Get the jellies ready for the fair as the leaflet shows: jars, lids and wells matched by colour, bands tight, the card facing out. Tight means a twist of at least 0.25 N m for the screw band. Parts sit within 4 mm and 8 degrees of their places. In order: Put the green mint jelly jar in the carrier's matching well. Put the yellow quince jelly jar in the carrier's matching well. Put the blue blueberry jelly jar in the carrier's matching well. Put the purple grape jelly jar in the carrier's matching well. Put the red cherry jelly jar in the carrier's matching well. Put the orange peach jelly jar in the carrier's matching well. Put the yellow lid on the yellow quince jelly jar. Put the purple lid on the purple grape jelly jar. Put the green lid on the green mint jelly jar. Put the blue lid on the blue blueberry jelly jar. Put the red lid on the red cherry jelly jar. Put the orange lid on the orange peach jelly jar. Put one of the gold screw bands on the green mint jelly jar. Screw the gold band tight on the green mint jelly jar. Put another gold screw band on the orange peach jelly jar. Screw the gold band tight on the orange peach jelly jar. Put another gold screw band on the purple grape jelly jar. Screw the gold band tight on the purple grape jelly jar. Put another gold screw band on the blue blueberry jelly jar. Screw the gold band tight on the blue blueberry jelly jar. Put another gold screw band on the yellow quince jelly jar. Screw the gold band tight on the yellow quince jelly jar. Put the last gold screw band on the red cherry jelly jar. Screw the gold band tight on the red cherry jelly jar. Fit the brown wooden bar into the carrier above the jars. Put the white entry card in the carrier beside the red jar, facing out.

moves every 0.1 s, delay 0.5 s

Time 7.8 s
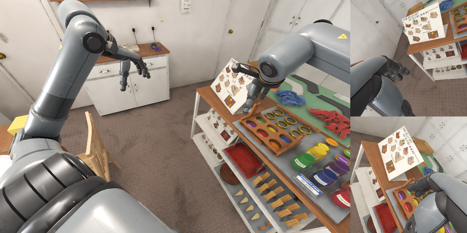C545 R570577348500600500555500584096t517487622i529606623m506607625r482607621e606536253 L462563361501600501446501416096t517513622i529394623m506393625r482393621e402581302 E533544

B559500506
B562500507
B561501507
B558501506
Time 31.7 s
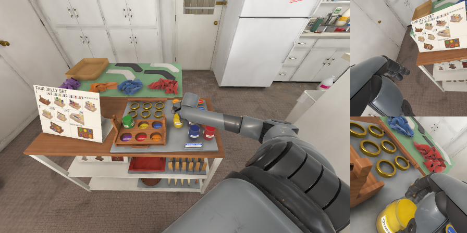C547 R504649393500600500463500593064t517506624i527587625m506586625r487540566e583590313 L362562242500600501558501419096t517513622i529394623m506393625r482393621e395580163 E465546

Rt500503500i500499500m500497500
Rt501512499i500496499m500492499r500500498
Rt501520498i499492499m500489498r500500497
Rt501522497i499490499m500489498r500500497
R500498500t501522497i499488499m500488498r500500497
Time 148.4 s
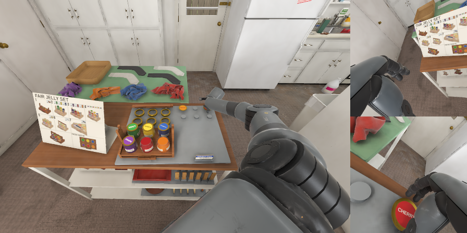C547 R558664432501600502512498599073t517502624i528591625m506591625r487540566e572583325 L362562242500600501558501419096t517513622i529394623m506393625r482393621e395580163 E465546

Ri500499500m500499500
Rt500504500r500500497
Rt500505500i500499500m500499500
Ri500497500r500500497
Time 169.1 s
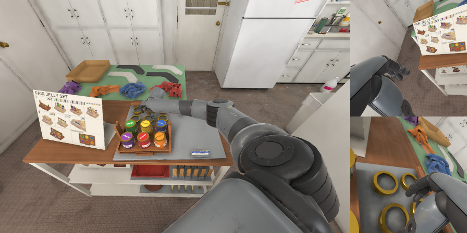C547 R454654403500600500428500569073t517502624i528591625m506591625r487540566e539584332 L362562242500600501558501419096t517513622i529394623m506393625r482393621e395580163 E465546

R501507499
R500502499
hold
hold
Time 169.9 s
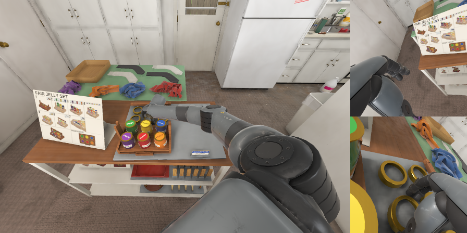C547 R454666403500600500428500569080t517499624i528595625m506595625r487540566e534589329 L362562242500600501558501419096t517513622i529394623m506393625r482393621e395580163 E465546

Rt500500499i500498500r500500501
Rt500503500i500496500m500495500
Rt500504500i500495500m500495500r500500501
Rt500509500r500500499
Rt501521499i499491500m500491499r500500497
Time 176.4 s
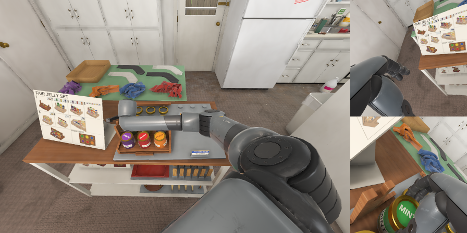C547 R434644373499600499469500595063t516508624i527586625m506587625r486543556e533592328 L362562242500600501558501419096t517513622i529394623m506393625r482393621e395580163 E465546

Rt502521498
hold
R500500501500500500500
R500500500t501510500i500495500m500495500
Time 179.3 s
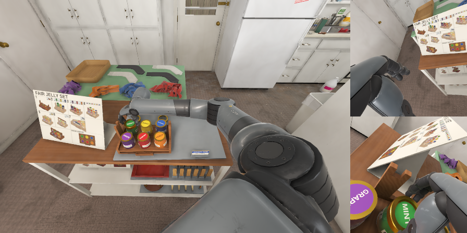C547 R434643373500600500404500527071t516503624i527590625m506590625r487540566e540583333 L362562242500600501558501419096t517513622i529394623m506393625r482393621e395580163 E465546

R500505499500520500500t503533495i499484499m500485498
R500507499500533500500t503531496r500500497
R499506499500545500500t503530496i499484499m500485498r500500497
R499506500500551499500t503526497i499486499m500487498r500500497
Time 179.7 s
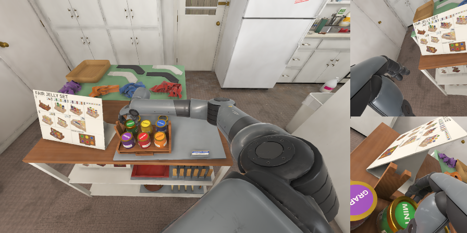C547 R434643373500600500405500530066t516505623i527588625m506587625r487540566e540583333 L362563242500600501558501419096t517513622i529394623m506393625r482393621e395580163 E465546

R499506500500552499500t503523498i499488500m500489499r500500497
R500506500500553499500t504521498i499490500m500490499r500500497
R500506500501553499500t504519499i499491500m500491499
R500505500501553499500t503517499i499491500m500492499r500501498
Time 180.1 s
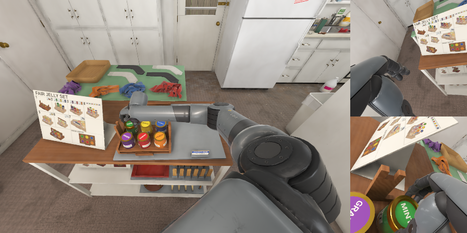C547 R434643373500600500419500559062t516508623i527586625m506586624r487540563e539588330 L361562242500600501558501419096t517513622i529394623m506393625r482393621e395580163 E465546

R499505500500549499500
R499505500500530499500t503518499r500501499
R500505499500511499500t503519499m500491500r500501499
hold
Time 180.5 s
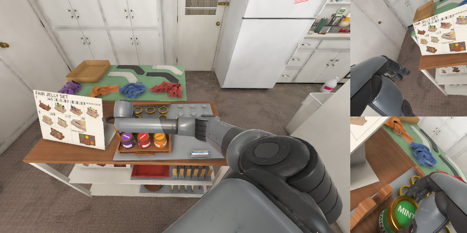C547 R434643373499600499483501599062t515507623i527586625m506586624r487540559e526596324 L361562242500600501558501419096t517513622i529394623m506393625r482393621e395580163 E465546

hold
R500501501t502515499i499492500m500493499r500501500
R500501500499498499500t500505500i500497500m500498500
R500500500500495499500t499500500i500501500m500501500r500499500
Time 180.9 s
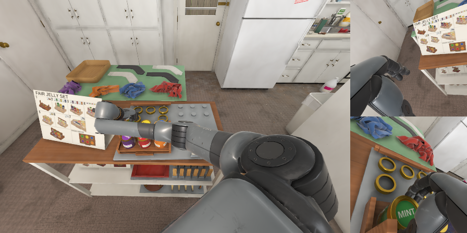C547 R434644374499600500546500589063t515507623i527586625m506586624r487541557e508595316 L362563242500600501558501419096t517513622i529394623m506393625r482393621e395580163 E465546

R500499499500489500500t500499500i500502500m500502500r500499500
R500499500499475501500t500499500i500502500m500502500
R500499500499462500500t500498500i500502500m500502500
R501500500500456500500t500497500i500502500m500502500e545503515
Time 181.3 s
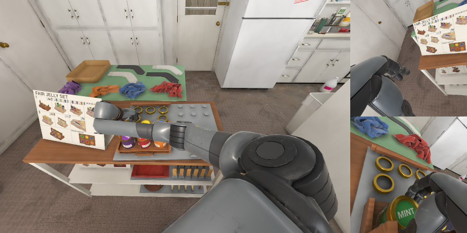C547 R434643373499600500548500588063t516507623i527586625m506586625r487542557e506595316 L361562242500600501558501419096t517513622i529394623m506393625r482393621e395580163 E465546

R501500500500454501500i500501500
R501500500499454501500i500499500r500500502
R501500500499454500500i500499500r500499505
R500500500499455501500t501500500r500500506e528485514
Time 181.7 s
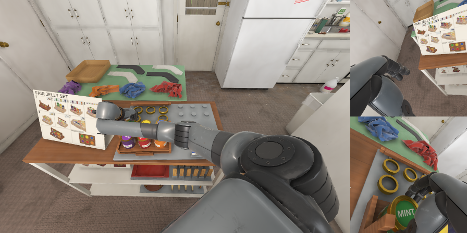C547 R434643373500600500529500596067t516505623i527589625m506588625r487541557e513596318 L362563242500600501558501419096t517513622i529394623m506393625r482393621e395580163 E465546

R500500500499454501500r500499506
R501499500499455501500
R501500501499458501500
R500499501500474501500
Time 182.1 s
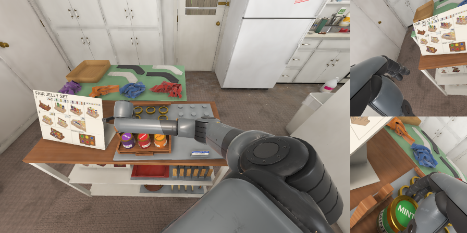C547 R434643373500600500463500593071t516503623i528590625m506590625r487541557e531597324 L362563242500600501558501419096t517513622i529394623m506393625r482393621e395580163 E465546

hold
R500499500
R501499500499500500500r500500501
hold
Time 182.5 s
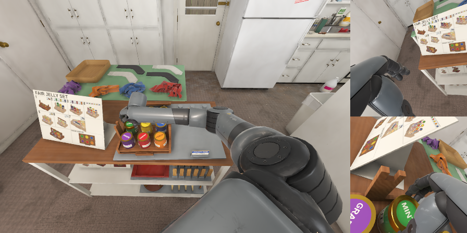C547 R434643372501600500412501548071t517503623i527590625m506590625r487540564e540589330 L362562242500600501558501419096t517513622i529394623m506393625r482393621e395580163 E465546

R500500501r500500501
hold
Rt500504500i500498500m500497500r500500501
R500499500t500506500i500496500m500495500
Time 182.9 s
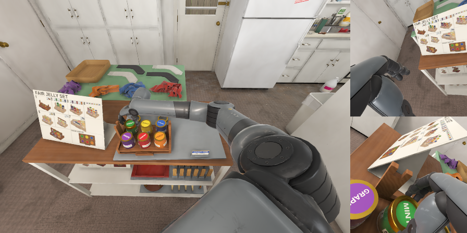C547 R434643373500600500404500527071t517503623i527590625m506590625r487540565e540586332 L362562242500600501558501419096t517513622i529394623m506393625r482393621e395580163 E465546

R500498500500501500500t500506500i500496500m500495500
R500499500500505500500t500501500i500501500m500499500
R501500500500509500500t500513500i500495500m500495499r500500499
R500503499500513500500t501525498i499489500m500489498r500500497
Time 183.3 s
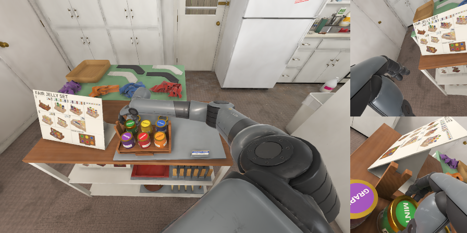C547 R434643373500600499404500527071t517503623i527590625m506591625r487540566e539585331 L362562242500600501558501419096t517513622i529394623m506393625r482393621e395580163 E465546

R500506499501519500500t502533495i499484499m500483497
R500507499501532500500t503530495r500500497
R500507500500544499500t503528496r500500497
R500506500500549499500t503525497i499487499m500485498r500500497
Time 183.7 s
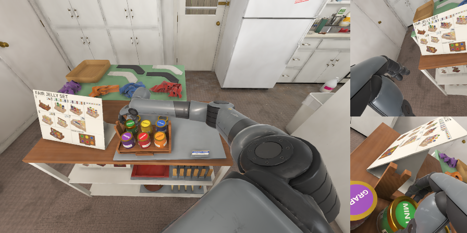C547 R434643373500600499405500530066t517506623i527588625m506588625r487540567e540586331 L362562242500600501558501419096t517513622i529394623m506393625r482393621e395580163 E465546

R500506500500550499500t503521498i499489500m500488499r500500497
R501506500500550499500t503517499i499491500m500490499r500500497
R501506500500550499500t503515499i499493500m500492499
R501505500500550499500t502514499m500491499r500501498
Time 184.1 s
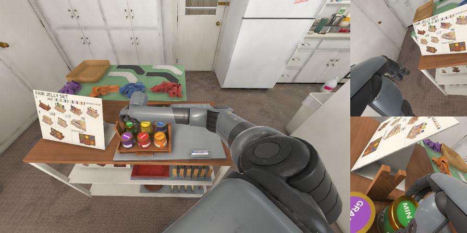C547 R434643373500600500419500558062t516509623i527586625m506588624r487540563e539591329 L361562242500600501558501419096t517513622i529394623m506393625r482393621e395580163 E465546

R501505500500550499500t502515499i499492500
R501505499500537498500t501517499i499491500m500490499r500501499
R501505498500516498500t501518499r500501499
Rr500501499
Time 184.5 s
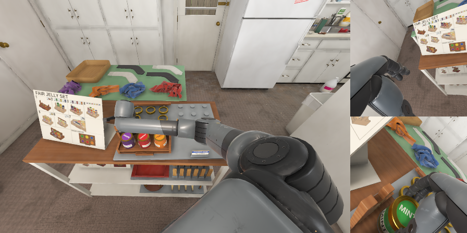C547 R434644373499600500479500598062t516509624i527587625m506588624r487540559e527598322 L362562242500600501558501419096t517513622i529394623m506393625r482393621e395580163 E465546

Rr500501499
R501500500500500500500t501517499
Rt500508500i500496500m500496500
R501502499499499499500t500501500i500501500m500501500
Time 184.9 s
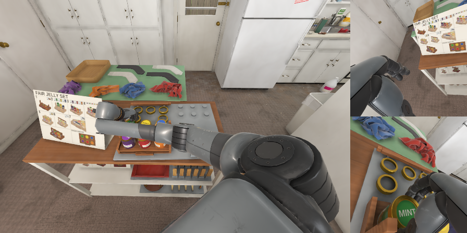C547 R434644374499600500545500589063t517508623i527587625m506588624r487541558e507596315 L362562242500600501558501419096t517513622i529394623m506393625r482393621e395580163 E465546

R501501498499497499500t500499500r500499501
R501499498500493500500t500499500i500502500m500501500
R501499500500482500500t500498500i500502500m500502500
R500499500500467500500t500497500i500502500m500502500
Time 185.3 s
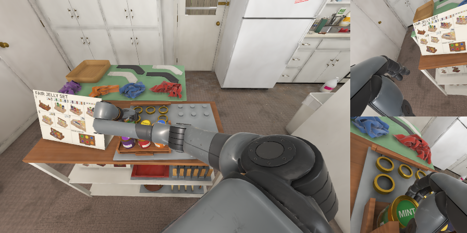C547 R434644373499600501548500588063t517508623i527587625m506588624r486542556e506596314 L362562242500600501558501419096t517513622i529394623m506393625r482393621e395580163 E465546

R500499500499458500500
R501500500499454500500m500499500e546502515
R501500500500454501500t500498500i500499500m500499500r500499503
R501500500499455501500r500499505
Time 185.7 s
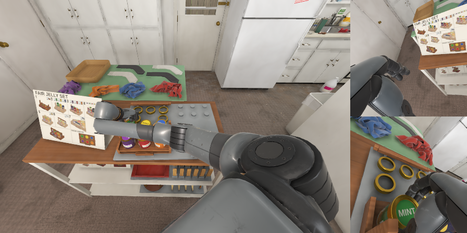C547 R434644373500600500543500590067t518507624i527589625m506590624r487542557e508597315 L362562242500600501558501419096t517513622i529394623m506393625r482393621e395580163 E465546

R500500500499454501500t499499500r500499506
R500500500499454501500
R501499500499454501500e517478516
R501499501499455501500r500500501
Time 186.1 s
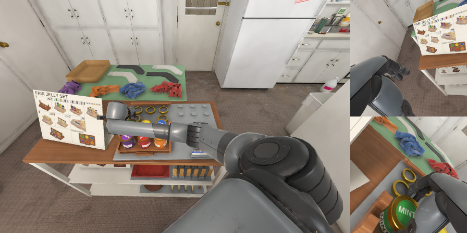C547 R434643373501600500487500599071t517504624i528591625m506591624r487541557e524599320 L362562242500600501558501419096t517513622i529394623m506393625r482393621e395580163 E465546

R500498501500466501500
R499498501500485501500m500499500
R500499500499497501500r500500501
R500499500r500500502
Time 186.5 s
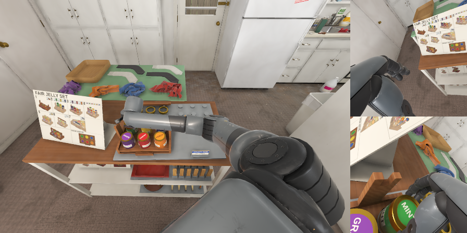C547 R434644373501600500427501568071t517503624i528590625m506591624r487540563e537595325 L362562242500600501558501419096t517513622i529394623m506393625r482393621e395580163 E465546

hold
R500499501500500500500
hold
Rt500504500i500496500m500497500r500500501
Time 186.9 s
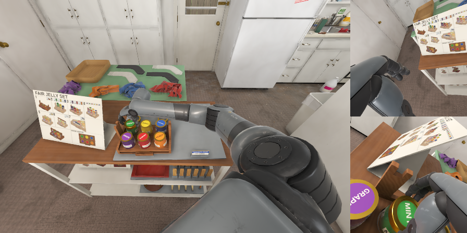C547 R435644373500600500404500527071t517503624i528590625m506591624r487540564e539588330 L362563242500600501558501419096t517513622i529394623m506393625r482393621e395580163 E465546

R500499500t500509500i499491500m500491500
R500498500500502500500t500502500i500499500m500499500
R500499500500505500500t501510500i500496500m500496499r500500499
R500502500500509500500t502523499i499491500m500491499r500500497
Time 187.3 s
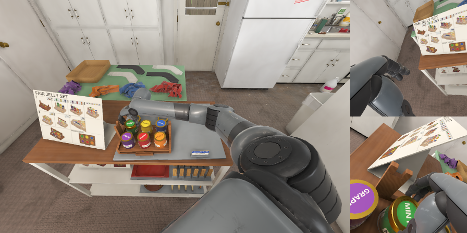C547 R434643373500600500404500527071t517503624i528590625m506590624r487540566e539588330 L362563242500600501558501419096t517513622i529394623m506393625r482393621e395580163 E465546

R500508499500514500500t502532496i499484500m500485498
R500513499500520500500r500500497
R500515499500530499500t503533495i499483499m500484498r500500497
R501514500499539499500r500500497
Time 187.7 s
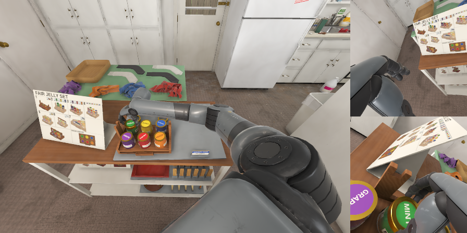C547 R434643373500600500404500529066t516505623i527587625m506588625r487540567e539588330 L362563242500600501558501419096t517513622i529394623m506393625r482393621e395580163 E465546

R501514500499543499500r500500497
R501514500500543498500r500500497
R501514500500544498500
R502514500499543499500r500501498
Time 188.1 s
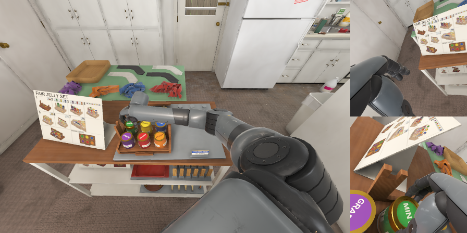C547 R433644374499600500415499552062t515508624i527586625m506587624r487540563e538592329 L361562242499600501558501419096t517513622i529394623m506393625r482393621e394580164 E465546

R502514500499539499500
R502514500499534498500
R502514499499533498500r500501499
R502513499499530499500
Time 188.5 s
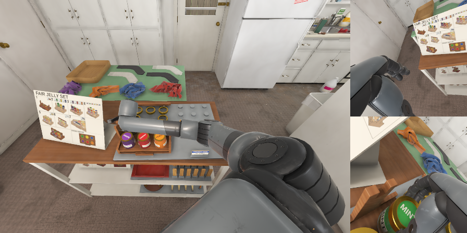C547 R433644374499600501462499592062t515508624i527586625m506587624r487540559e531599323 L361563242500600501558501419096t517513622i529394623m506393625r482393621e395581164 E465546

R502513499499518499500
R503513498
hold
hold
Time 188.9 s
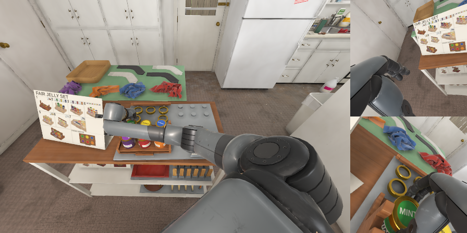C547 R433644374499600501517500599062t515508624i527586625m506587624r487541558e517601317 L361563242499600501558501419096t517513622i529394623m506393625r482393621e395580164 E465546

R502503500499501499500t505523498i499488500m500488499r500501499
R503504499498502499500t501507500i500497500m500496500r500501500
Rt499500500i500501500m500501500r500499500
Rt499499500i500501500m500501500r500499501
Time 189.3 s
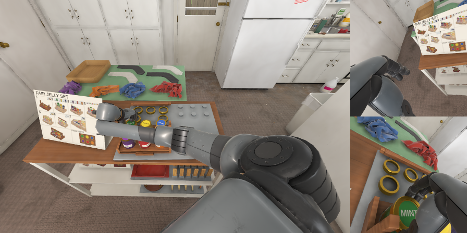C547 R433644374499600502537499593062t511509623i527586625m506588624r487542557e508599314 L362563242500600501558501419096t517513622i529394623m506393625r482393621e395580163 E465546

R503503499t500499500i500502500m500502500
R502499499t500499500i500502500m500502500
R502489500t501495500i500504500m500504500r500500502
R505480503500498500500t504495500i500504500m500502500r500499505
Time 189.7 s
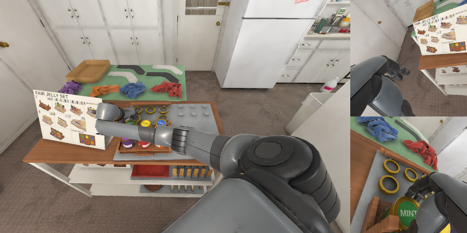C547 R434644373499600501538499593064t511508623i527586625m506588625r486543557e509598313 L362563242500600501558501419096t517513622i529394623m506393625r482393621e395580163 E465546

R517477512500490500500t504497500i500502500m500501500r500499505
R532481522499481499500t504499500m500499500r500499505
R542489529499474499500i500499500r500499504
R546497532499471500500r500500503e562501515
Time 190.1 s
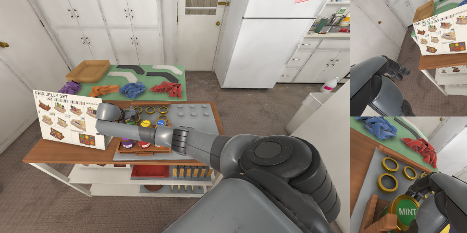C547 R434644373500600500538500592068t511506623i527589625m506591625r487542558e509599313 L362562242500600501558501419096t517513622i529394623m506393625r482393621e395580163 E465546

R547501532499470500500r500500502
R546504531499470500500
R545510530500470500500
R542517528500471500500
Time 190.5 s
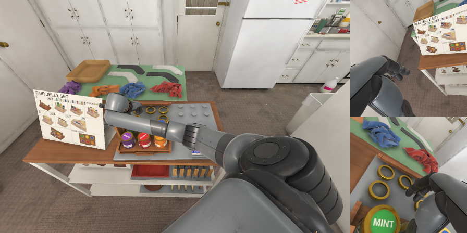C547 R444635380500600500519500598074t516502623i528592625m506592625r487540564e519600318 L362563242500600501558501419096t517513622i529394623m506393625r482393621e395580163 E465546

R535529524499472500500
R527538519499472500500
R516537511500478501500
R507528505500485501500
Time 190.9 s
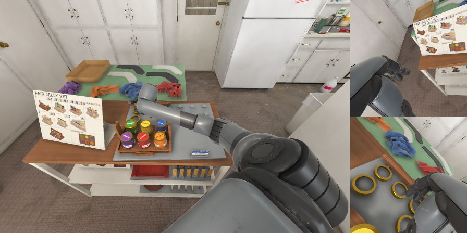C547 R464636394502600500474501596074t516502623i528591625m506592625r487540566e544599323 L362562242500600501558501419096t517513622i529394623m506393625r482393621e395580163 E465546

R502516500500492500500
hold
hold
R500500500
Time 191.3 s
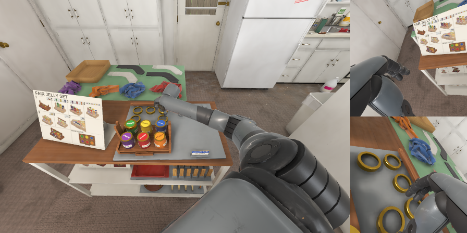C547 R477649403503600500436502577074t516501623i528591625m506592625r487540566e557595323 L361562242500600501558501419096t517513622i529394623m506393625r482393621e395580163 E465546

hold
hold
R499500500
hold
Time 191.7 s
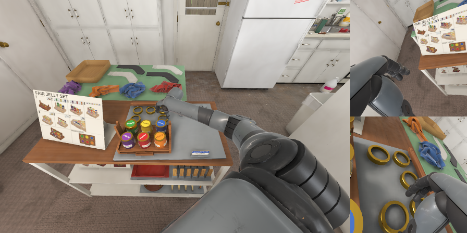C547 R478655404502600501429501570074t516501623i528591625m506592625r487540566e558595323 L362563242500600501558501419096t517513622i529394623m506393625r482393621e395580163 E465546

hold
hold
R498511500t500497500i500503500m500503500
R497522501499499501500
R498526501i500503500m500503500
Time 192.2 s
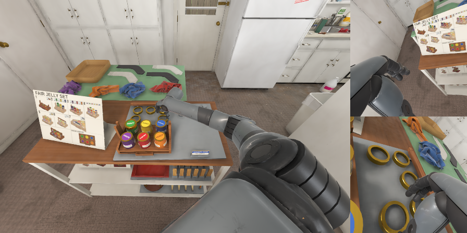C547 R478655404502600501429501570074t516501623i528591625m506592625r487540566e557595323 L362563242500600501558501419096t517513622i529394623m506393625r482393621e395580163 E465546

R499523500500499501500
R500515499500499501500
hold
hold
hold
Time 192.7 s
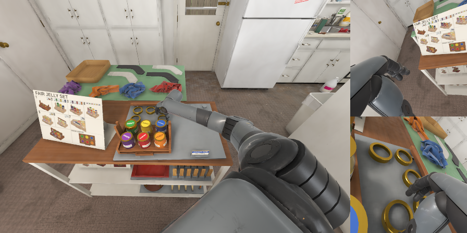C547 R477659404502600500428501570078t516499623i528594625m506594625r487540566e555597323 L362562242500600501558501419096t517513622i529394623m506393625r482393621e395580163 E465546

Rt501504500i500498500m500497500
Rt501506500i499493500m500492500
Rt500506500i499490500m500490500
Rt500506500i500496500m500495500
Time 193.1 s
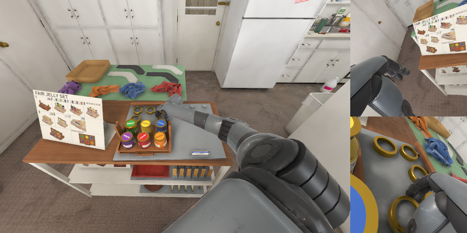C547 R477666404500600499427501569080t516498623i528595625m506595625r487540566e553598322 L362563242500600501558501419096t517513622i529394623m506393625r482393621e395580163 E465546

Rt500506500i500496500m500496500
Rt500507501i500498500
Rt501519500i499492500m500491499r500500498
Rt502530497i499486499m500485497r500500497
Rt502530496i499486499m500485497
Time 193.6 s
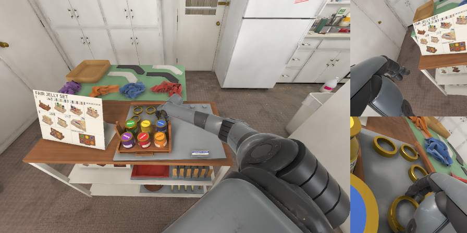C547 R477666404500600500428501569067t517504623i527587625m506587625r487540566e553598322 L362563242500600501558501419096t517513622i529394623m506393625r482393621e395580163 E465546

Ri499485499m500484497r500500497
R500497500t502527496i499486499m500485497r500500497
R500488500t502525497i499487499m500486498r500500497
R500477500500499500500t502523497i499489499m500487498r500500497e510491505
R500462499500495500500t501520498i499490499m500489498e515484508
R500451497500489500500t501518499i499491500m500490499r500501497
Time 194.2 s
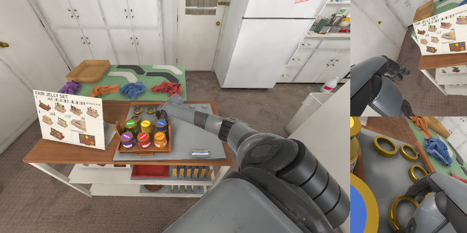C547 R477666404500600500428501569062t517508624i527586625m506586624r487540564e553598322 L362563242500600501558501419096t517513622i529394623m506393625r482393621e395580163 E465546

R500446494500486500500t501516499i500493500m500492499
R500445489499484500500t501514499i500494500m500493499
R500446483499483501500t501513500r500501499
R500450476499484501500
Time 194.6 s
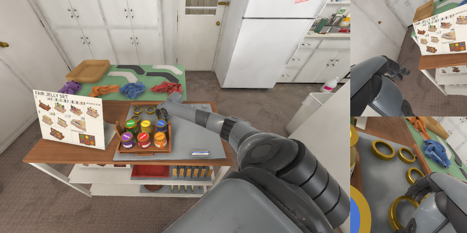C547 R477660404500600500427500569062t517507624i527586625m506586624r487540560e555596323 L362562242500600501558501419096t517513622i529394623m506393625r482393621e395580163 E465546

R501458466499484500500r500501499
R502467457499484500500t502516499i500493500m500492499
R502479450499483500500t502519499i499492500m500490499r500501500
R501490446499483500500t502520499i499491500
